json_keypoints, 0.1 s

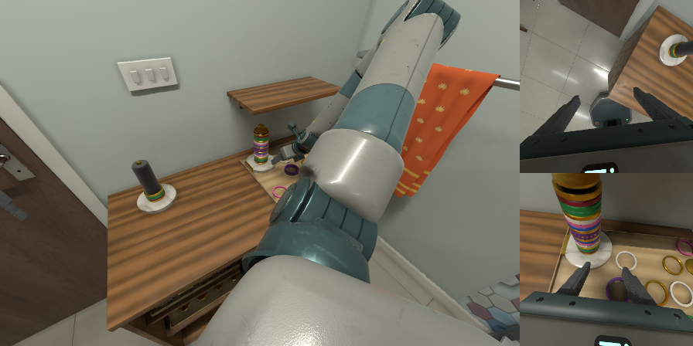R 275 -766 70, 50 -40 -77, -63 -78 0, 76. L 601 -27 306, 0 0 -100, 0 -100 0, 128. Base. Head -66 41. Camera 87 -80 604, 30 -69 -66, -92 -40 0
{"right": {"points": [214.2, -718.0, 161.9, 304.7, -728.9, 70.3, 244.7, -803.4, 69.9]}, "left": {"points": [601.2, -26.9, 425.9, 601.0, -100.8, 305.8, 600.9, 47.2, 306.0]}, "base": [0.0, 0.0, 0.000], "head": [-1.160, 0.718]}

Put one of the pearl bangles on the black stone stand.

{"right": {"points": [219.8, -769.7, 160.1, 306.9, -795.0, 68.2, 235.6, -858.8, 68.0]}, "left": {"points": [601.7, -27.0, 425.6, 601.4, -100.8, 305.5, 601.3, 47.2, 305.8]}}
